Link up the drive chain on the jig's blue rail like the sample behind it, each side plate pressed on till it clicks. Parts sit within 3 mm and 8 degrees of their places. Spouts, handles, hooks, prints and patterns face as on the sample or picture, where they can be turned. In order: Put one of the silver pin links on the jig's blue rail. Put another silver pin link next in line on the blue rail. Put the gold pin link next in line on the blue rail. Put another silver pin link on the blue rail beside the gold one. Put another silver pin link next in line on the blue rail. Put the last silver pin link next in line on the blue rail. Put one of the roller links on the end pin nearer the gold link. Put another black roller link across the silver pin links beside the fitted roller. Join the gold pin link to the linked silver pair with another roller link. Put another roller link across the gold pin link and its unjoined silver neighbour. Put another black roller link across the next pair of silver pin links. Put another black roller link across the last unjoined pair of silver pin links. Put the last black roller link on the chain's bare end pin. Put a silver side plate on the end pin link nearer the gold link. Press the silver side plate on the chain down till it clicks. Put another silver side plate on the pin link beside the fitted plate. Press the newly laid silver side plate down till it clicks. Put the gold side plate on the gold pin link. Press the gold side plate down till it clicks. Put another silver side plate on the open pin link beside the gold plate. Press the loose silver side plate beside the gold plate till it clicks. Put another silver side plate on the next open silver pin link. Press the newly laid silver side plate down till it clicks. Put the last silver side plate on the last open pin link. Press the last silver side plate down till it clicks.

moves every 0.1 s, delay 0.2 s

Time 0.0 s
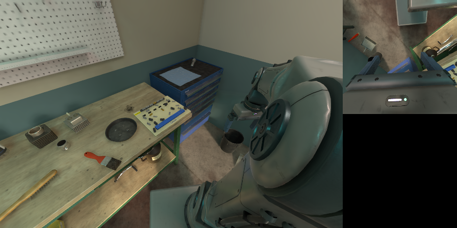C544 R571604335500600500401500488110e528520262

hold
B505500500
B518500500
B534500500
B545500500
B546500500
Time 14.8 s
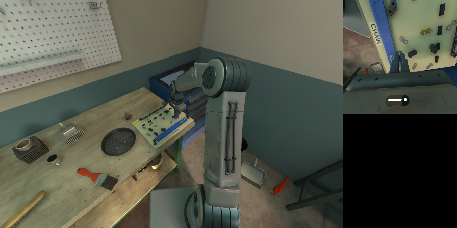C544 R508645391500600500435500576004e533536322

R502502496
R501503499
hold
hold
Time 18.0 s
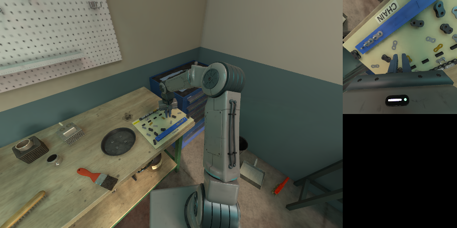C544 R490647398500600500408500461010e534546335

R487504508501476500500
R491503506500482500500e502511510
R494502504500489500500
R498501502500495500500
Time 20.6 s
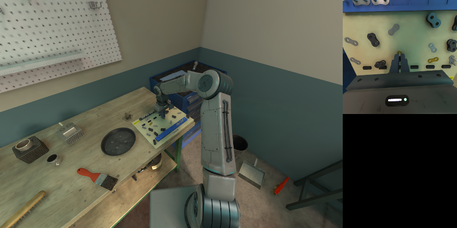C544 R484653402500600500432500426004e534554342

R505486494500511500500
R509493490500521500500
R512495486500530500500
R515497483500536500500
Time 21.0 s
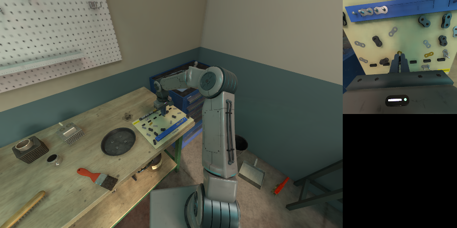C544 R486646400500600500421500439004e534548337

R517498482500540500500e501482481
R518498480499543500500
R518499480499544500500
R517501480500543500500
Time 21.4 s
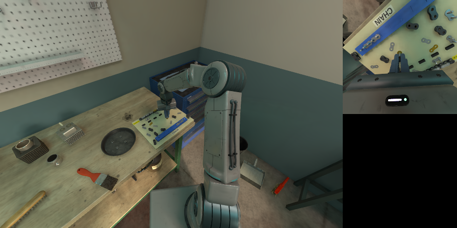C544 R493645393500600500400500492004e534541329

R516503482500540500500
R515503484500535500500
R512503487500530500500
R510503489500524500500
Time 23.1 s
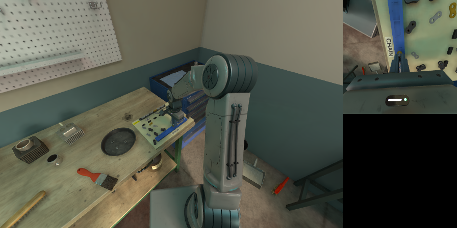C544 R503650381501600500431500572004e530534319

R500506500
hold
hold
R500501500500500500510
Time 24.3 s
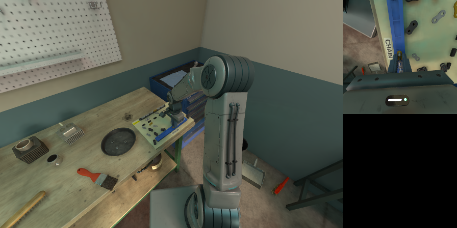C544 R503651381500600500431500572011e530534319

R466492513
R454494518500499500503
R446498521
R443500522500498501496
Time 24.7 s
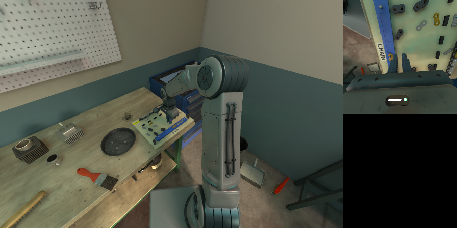C544 R490647386501600500431500572014e525537323

R445503521
R450505519
R459506516500499500500
R468505513
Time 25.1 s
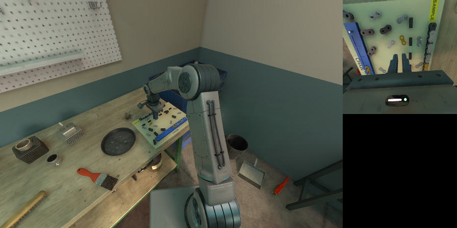C544 R467648395500600500430500571010e513547333

R479503508
R489502504
R496500502
hold
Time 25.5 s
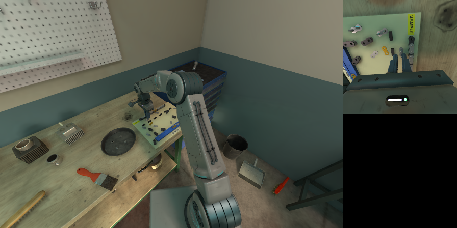C544 R457649399500600500429500570010e507553337

R500500500
hold
R500501500
R500509500e502504505
R500516499
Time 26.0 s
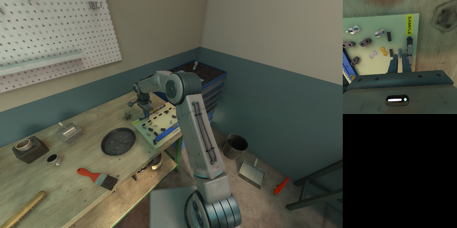C544 R456649399500600500429500570010e506553337

R500514500
R500507500
hold
R501501500
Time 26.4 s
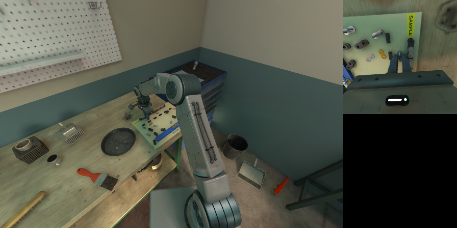C544 R456655399500600500429500570010e506555339

R501500500500500500490
hold
hold
hold
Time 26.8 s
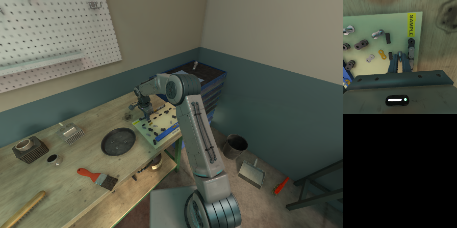C544 R456655399500600500429500570004e506555339

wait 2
R500487500
R501476499
R508476495
R517485490
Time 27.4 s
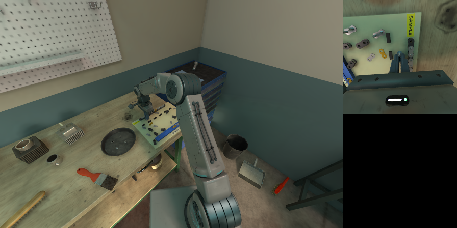C544 R456650399500600500429500570004e507553337

R530492483
R540494477500501500500
R547496472
R549499471499502500500
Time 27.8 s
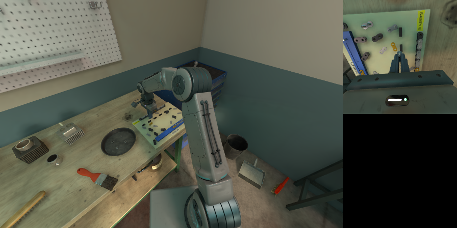C544 R468645392500600501429500571004e515544330

R548502472
R544503474500501499500
R536504478
R528504484e514492487
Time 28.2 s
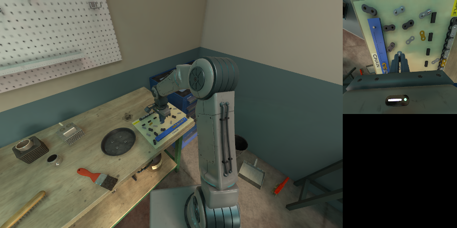C544 R488646380500600500431500572004e524534319

R518503490499501500500
R510502494
R504502497
R501502500
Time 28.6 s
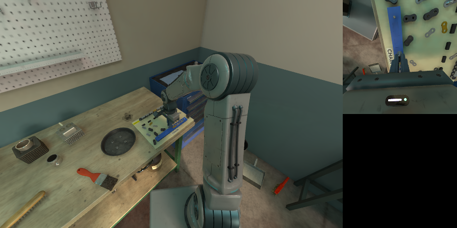C544 R496647375500600500431500573004e528532315

R501502501
hold
R500500500
hold
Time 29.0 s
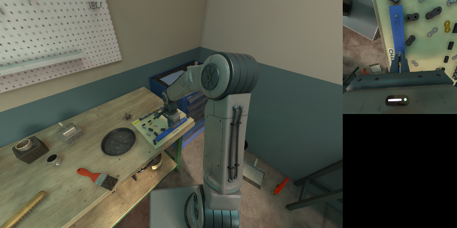C544 R497648375500600500431500573004e528532315

hold
R500504500
R500509500
R500510500
R499508500
R500507499
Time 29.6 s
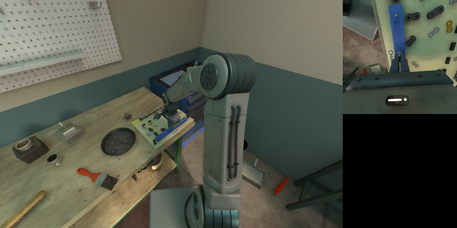C544 R497650375500600500431500573004e528533317

R500506500
R500504500
hold
hold
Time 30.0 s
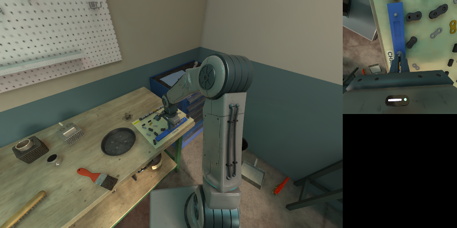C544 R496653375500600500431500573004e528534318

R500501500500500500510
R500501500500500500507
hold
hold
R500497499
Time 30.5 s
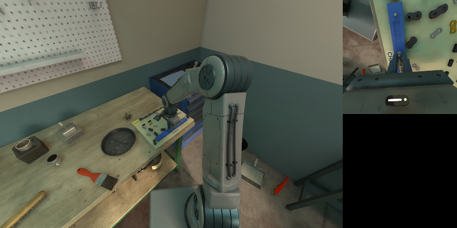C544 R497653375500600500431500573011e528534318

R500491500
R496487500500503500500
R487487501500510500500
R475490503500520500500
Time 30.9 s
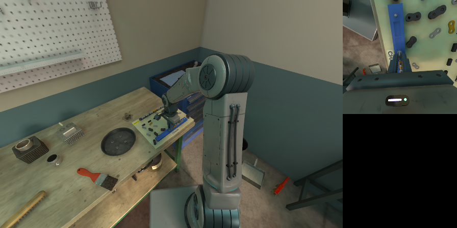C544 R496650375500600500433500574011e527533317

R463493505500529500500
R453497505500536500503
R447499506500541500500
R447501505500542500497
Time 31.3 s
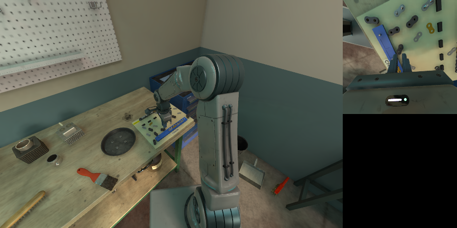C544 R481647377500600500466500594013e519534317

R451504505500540501500
R458505504500534501500e473513508
R466505504500528500500e478512507
R475504503500520500500
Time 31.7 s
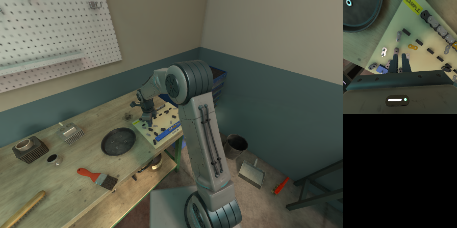C544 R461648379500600500522500598009e505539321

R485503502501512500500
R493502501501506500500
hold
hold
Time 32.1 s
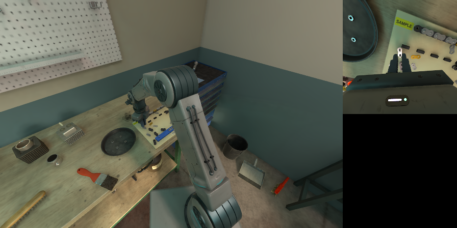C544 R453649380501600500542500591009e499542322

hold
hold
R500508500
R500516500
R501515500
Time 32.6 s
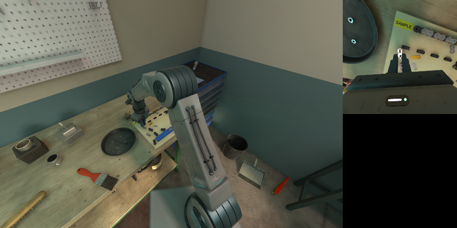C544 R453651380500600500542499591009e499543322

R500507500
hold
hold
R500500500500500501490
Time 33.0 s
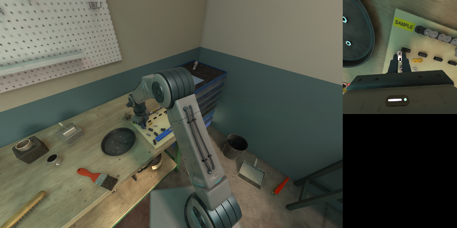C544 R453655380501600500542499591009e498544324

hold
R501500500
hold
hold
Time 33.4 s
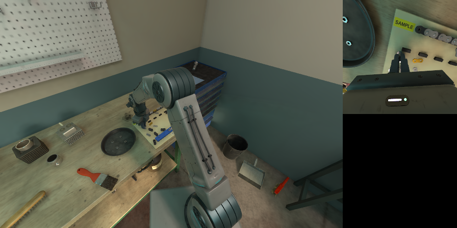C544 R453655380500600500542500591004e498544324

hold
R500487500
R501475500500499499500
R508476497500493500500
R516486495500486500500
R528492493500476500500
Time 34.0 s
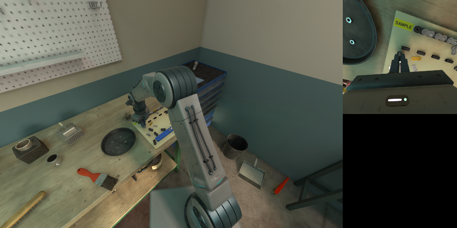C544 R454648380500600501541499591004e500541321

R536494490500466500500
R543496488500461499500
R545499487500459499500
R544502487499459499500e531489491
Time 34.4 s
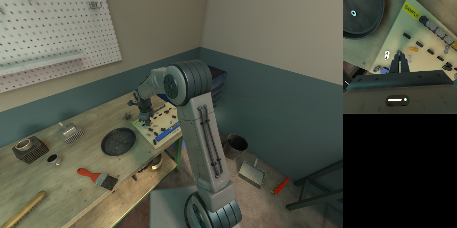C544 R466645376500600501502499600004e511535317

R540503489499462500500e528492493
R534504491500469500500e522494493
R525504493500476500500
R516503495500484499500
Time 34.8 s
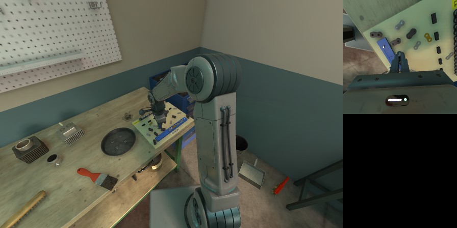C544 R484646371500600500448500585004e522531313

R509502497500491499500
R504502499
R501502500
R500502500
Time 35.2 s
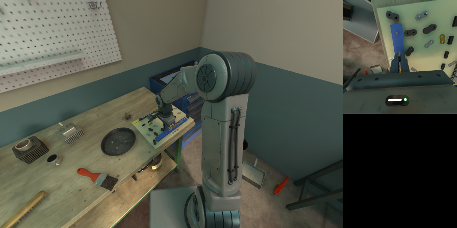C544 R490647369500600500431500573004e525530312

hold
hold
hold
R500505500
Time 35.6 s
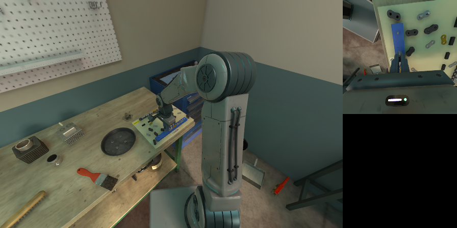C544 R490647369501600500431500573004e525530312

R500509500
R500510500
R500508500
R500507500
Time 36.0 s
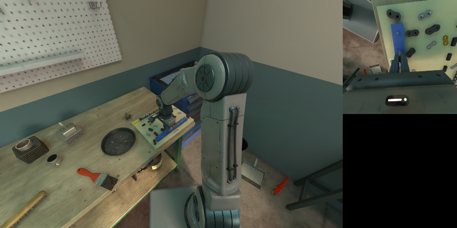C544 R490650369501600500431500573004e524531314

R500506500
hold
hold
R501501500500500501510
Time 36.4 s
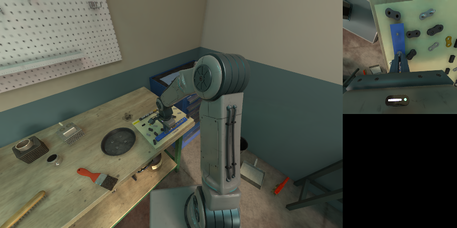C544 R490652369501600500431500573004e524532316

R501501500500500500507
R500501500500500500500
R499500500
R500499500
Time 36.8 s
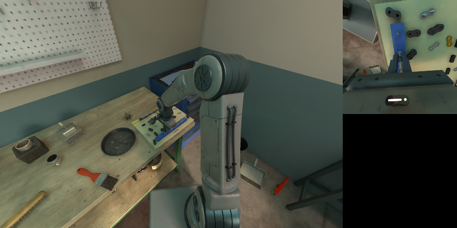C544 R490653369500600500431500573011e524532316

R501494500
R500488500500499500500
R498488500500496500500
R495491499500491500500
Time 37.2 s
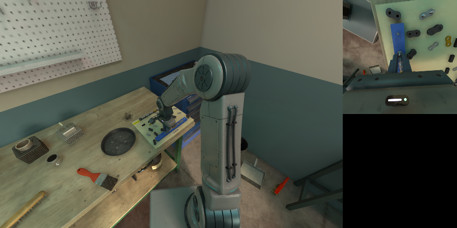C544 R490650369500600500431500572011e525531314

R491494499500483500500
R488496499500476500503
R485497498500470500500
R483497498500466500497
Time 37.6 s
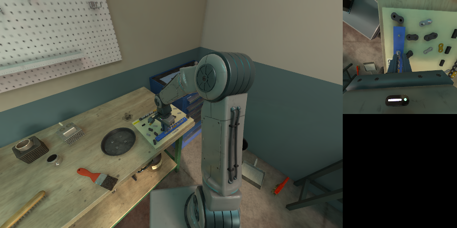C544 R487647369500600500416500555013e525531314

R481498498500463500500
R479499497500461500500e503506511
R479500497500459500500e503507513
R479501498500459500500e501507513
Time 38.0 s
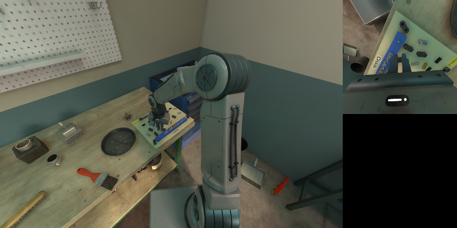C544 R479647368500600500400500504010e525533317

R480502497500461500500e500508513
R480503498500463500500e500509513
R483503498501466500500e500509513
R484504498500469500500
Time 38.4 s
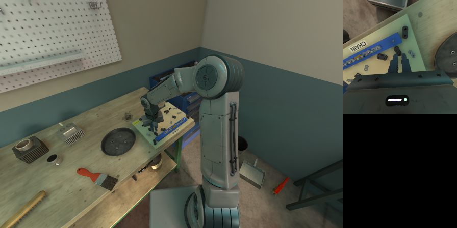C544 R470647367500600500414500449010e526536322

R486503499500474500500
R489503499500478500500
R491502498500482500500
R493502499500486500500
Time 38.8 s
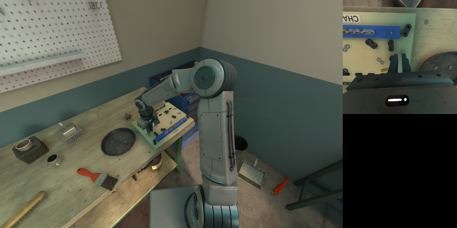C544 R464649366500600500441500419010e525540327

R496501500500492500500
hold
hold
R500509499500500500500
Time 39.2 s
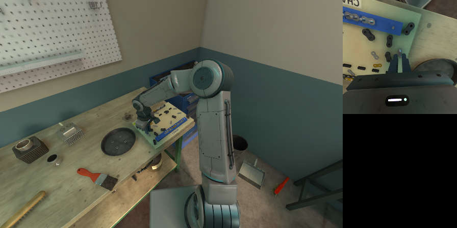C544 R462649366500600500453500412010e525541329

R500517499500499500500
R500515500
R500507500
hold
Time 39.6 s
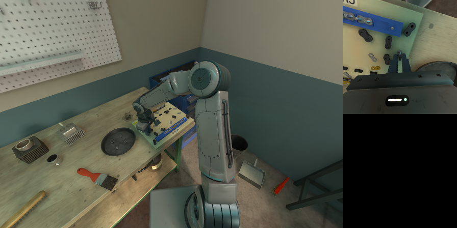C544 R462654366500600500454500411010e524543331

hold
R500500500500500500490
hold
hold
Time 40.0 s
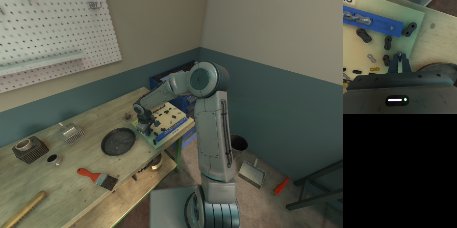C544 R462655366500600500454500411004e523543331

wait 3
R501487500
R501476500500501500500
R502477500500504500500
R503487499500509500500
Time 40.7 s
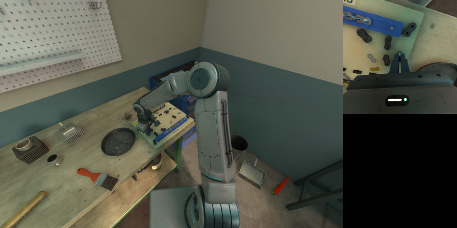C544 R462651366500600500454500411004e525541328

R506494500500517500500
R510497499500523500500
R512498498500529500500e501492489
R514498498500534500500e501492488
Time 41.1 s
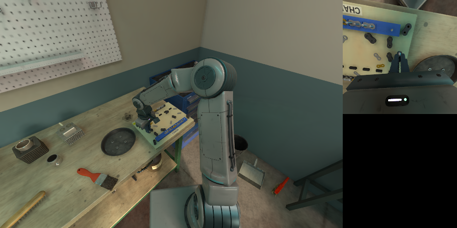C544 R464646366500600500438500421004e525538324

R515498499500538500500
R516498499500540500500
R516499498500541500500
R517500498500541500500
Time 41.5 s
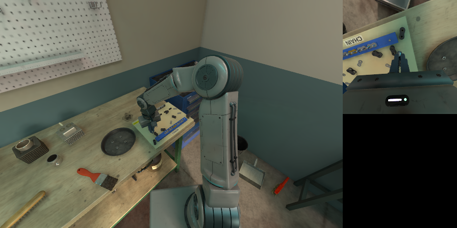C544 R470645365500600500407500462004e524534319

R516501498500539500500
R515501499500537500500
R514502499500534500500
R512502499500531500500
